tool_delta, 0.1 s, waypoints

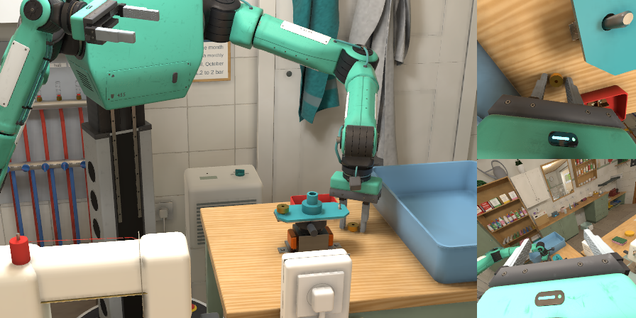R -186 229 1273, 96 7 -26, -27 17 -95, 110. L 269 718 1395, -1 100 -1, -92 0 38, 38. Base. Camera 733, 0 37 93, 100 0 0

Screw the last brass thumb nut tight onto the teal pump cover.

R500500500 L500500500500501501462 B500500500
